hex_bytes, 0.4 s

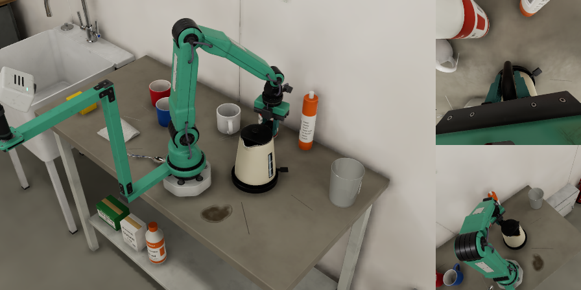R 160 1067 1331, -1 100 0, 86 1 -52, 26. Camera 2152, -1 65 76, 100 2 0

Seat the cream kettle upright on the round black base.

80080080080080080075C
